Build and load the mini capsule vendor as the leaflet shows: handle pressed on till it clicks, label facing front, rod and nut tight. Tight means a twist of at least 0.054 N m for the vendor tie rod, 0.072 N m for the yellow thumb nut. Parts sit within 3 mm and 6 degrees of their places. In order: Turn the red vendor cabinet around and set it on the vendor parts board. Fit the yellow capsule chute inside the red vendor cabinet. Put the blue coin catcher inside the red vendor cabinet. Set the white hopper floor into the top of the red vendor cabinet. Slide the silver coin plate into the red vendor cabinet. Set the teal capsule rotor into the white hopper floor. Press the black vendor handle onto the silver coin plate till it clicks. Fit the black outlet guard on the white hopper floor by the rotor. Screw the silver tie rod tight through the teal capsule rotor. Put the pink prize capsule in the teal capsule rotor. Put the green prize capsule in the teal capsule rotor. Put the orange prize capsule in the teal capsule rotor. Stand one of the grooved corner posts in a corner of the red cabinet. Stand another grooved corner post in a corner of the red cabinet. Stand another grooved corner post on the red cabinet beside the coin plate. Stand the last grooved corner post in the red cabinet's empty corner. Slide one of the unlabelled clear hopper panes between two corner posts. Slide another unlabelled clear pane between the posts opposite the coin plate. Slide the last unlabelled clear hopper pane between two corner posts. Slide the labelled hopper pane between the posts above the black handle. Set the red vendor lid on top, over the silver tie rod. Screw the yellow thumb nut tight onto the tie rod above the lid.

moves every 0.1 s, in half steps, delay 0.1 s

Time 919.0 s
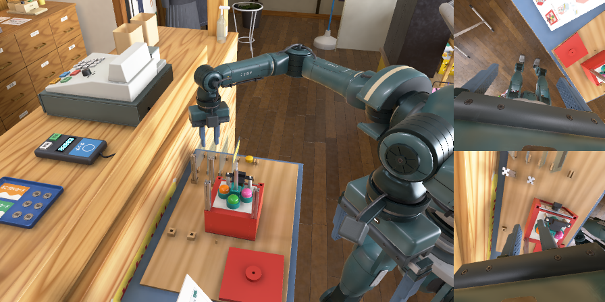C538 R491661468501600499597499522030e559606500 L555611325499600500457500590110e607578274

R431538583501558502500
R443552567501548502500
R461566546502534501500
R477576523502518501500e483516482
R489574507e491514488
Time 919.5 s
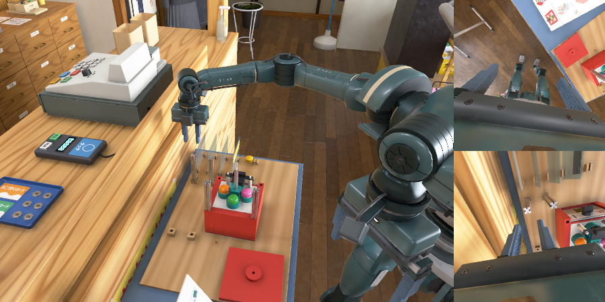C538 R477674486501600500598499479030e551611494 L555611325499600500457500590110e607577274

R496560499e491516490
R499542498500500500500e496514493
Re497504497
R499504498
hold
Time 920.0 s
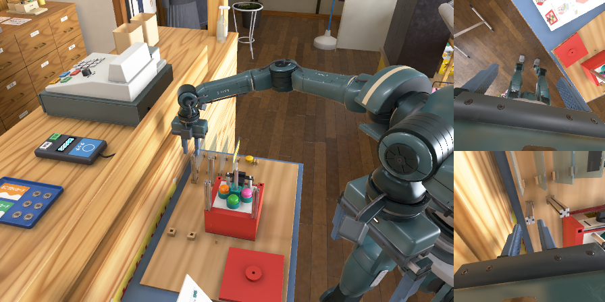C538 R476685487500600500597500478030e549614491 L555611325499600500457500591110e607578274

hold
R503516505
R508532508
R506542507
R502542501
R500528500
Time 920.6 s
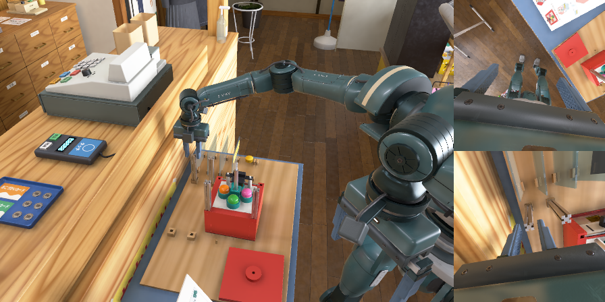C538 R477690488500600500597500478030e549615491 L555611325499600500457500591110e607578274

R500510500500500500470
R500500500
hold
hold
hold
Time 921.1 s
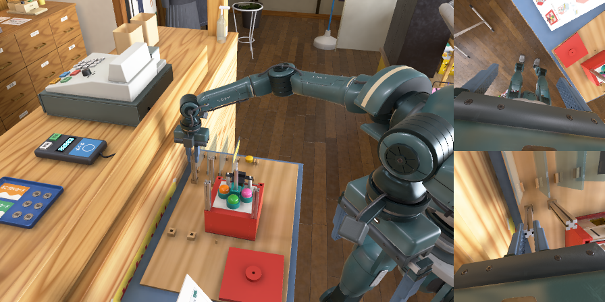C538 R477694488500600500597500478016e549617490 L555611325499600500457500590110e607578274

hold
R500496500
R500476500
R500450500
R501420502
R502398501
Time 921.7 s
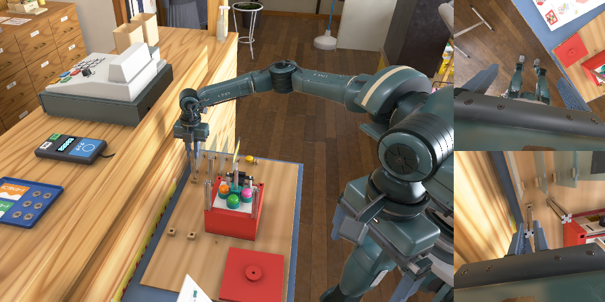C538 R477687488500600500597500478015e549615492 L555611325499600500457500590110e607578274

R507388496
R515392488
R530410473
R544434457
R564458437
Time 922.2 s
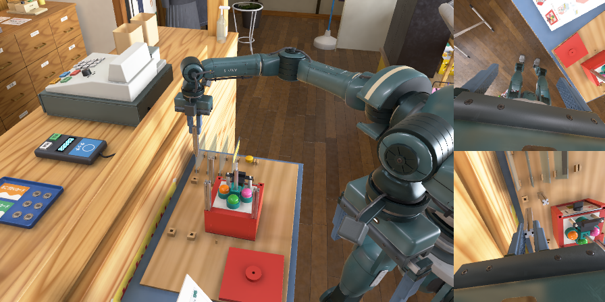C538 R482661484500600500597500478015e554608497 L555611325499600500457500590110e607578274

R577478423
R576498428499502498500
R563516440499502496500
R537534461
R519546476
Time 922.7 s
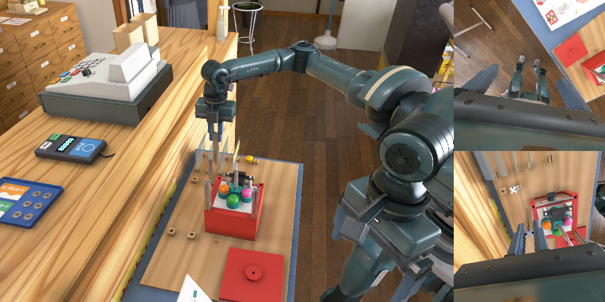C538 R499658467501600500597499477015e563605503 L556611325499600500457500590110e607578274

R506546490
R501542498
R500524500
hold
R500500500
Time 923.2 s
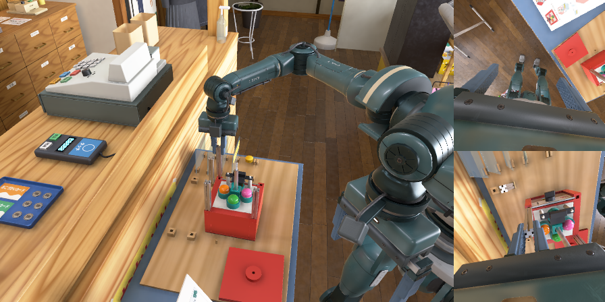C538 R500668465502600499597498477015e563605503 L555611325499600500457500591110e607578274

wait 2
R498508501
R498516501498500499500
R498520499
R499516498
R500508500
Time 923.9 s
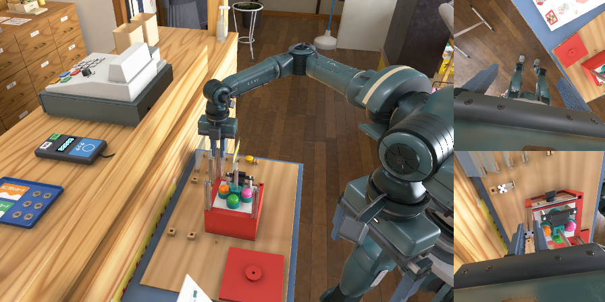C538 R500671465502600499597498477015e563606503 L555611325499600500457500590110e607578274

hold
hold
R500508500
R500516500
R500514500
hold
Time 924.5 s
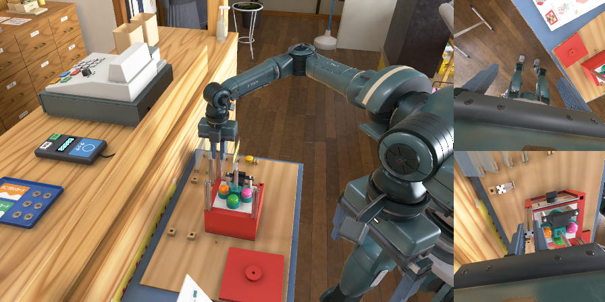C538 R500673465502600498597498477015e563606503 L555611325499600500457500590110e607578274

hold
R500506500
R500506500500500500514
R500506500500500500509
hold
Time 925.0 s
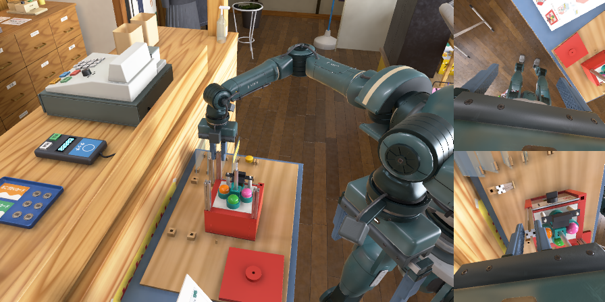C538 R500673465502600499597498477021e563606503 L556611325499600500457500591110e607578274

hold
R500496500
R501476502
R499456504
R494448516
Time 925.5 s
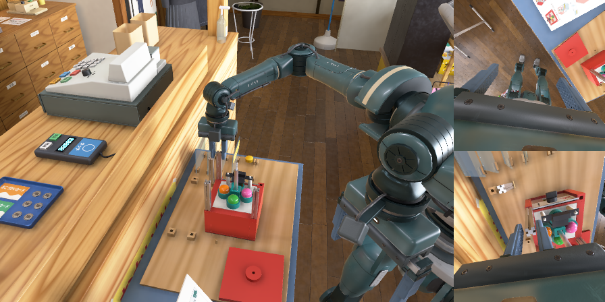C538 R500671465502600499597498477024e563606503 L555611325499600500457500590110e607578274

R487454530
R479476551501500502500
R472504565502498501506
R472532565502498501500
R477554554
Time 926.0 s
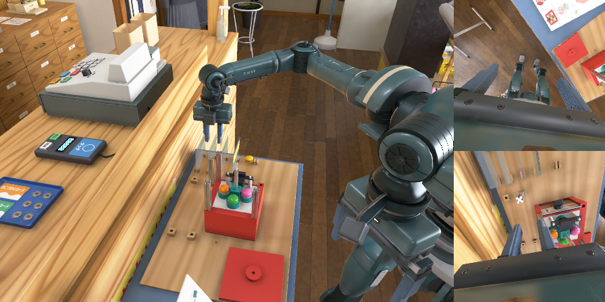C538 R495665477501600499597499477030e564605504 L555611325499600500457500591110e607578274

R484572533501500502500
R492580515
R497570503
R500554500
R502530499
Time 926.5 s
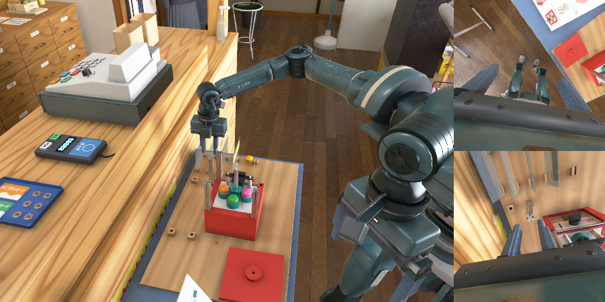C538 R492683484500600500597500478030e562607502 L555611325499600500457500591110e607578274

hold
hold
hold
R501514504
R504530507
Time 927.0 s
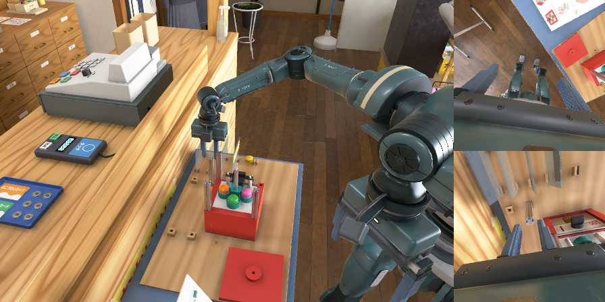C538 R492685484500600500597500478030e561608502 L555611325499600500457500590110e607578274

R505542505
R503542503
R500528500
R500510500500500500470
hold
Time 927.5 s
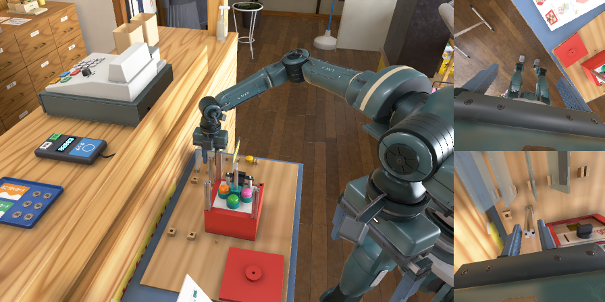C538 R493694485500600500597500478030e560610501 L555611325499600500457500590110e607578274

hold
hold
hold
hold
R500496500
R500478500
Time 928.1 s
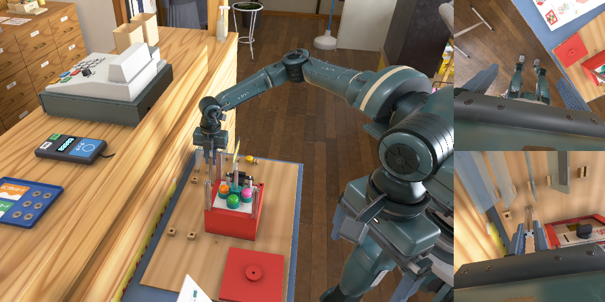C538 R493694485500600500597500478015e560610501 L555611325499600500457500590110e607578274

R502452499
R509426494
R520408489
R541406475
R560412463e546472525
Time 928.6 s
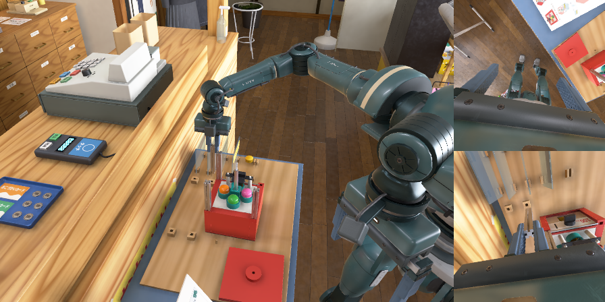C538 R496677483500600500597500477015e565606504 L555611325499600500457500590110e607578274

R576422453499500498500e550480524
R583432447e549488522
R586436444e546488517
R586438444499502496500e541488514
R585446446e534488510
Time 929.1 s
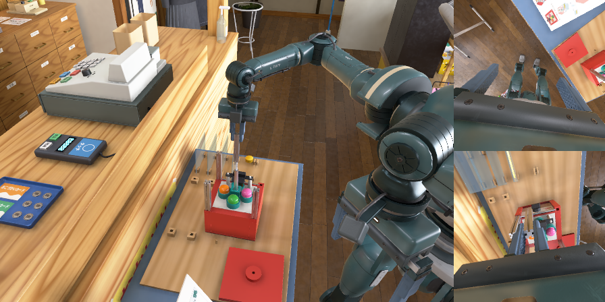C538 R516657469500600500597500477015e578600510 L555611325499600500457500591110e607577274

R576458451e527494507
R561484459
R546510469
R528534480
R514546490
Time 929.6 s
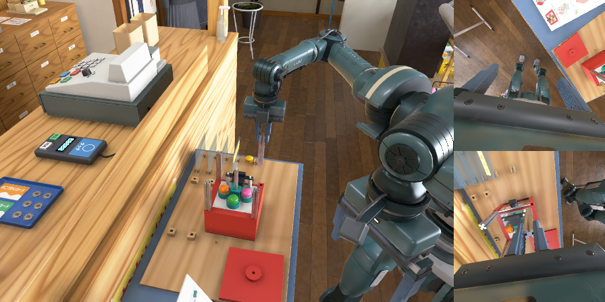C538 R533652458501600499597498477015e585598511 L555611325499600500457500590110e607578274

R503552495
R499552498
R499546498
R500540500
R500524500
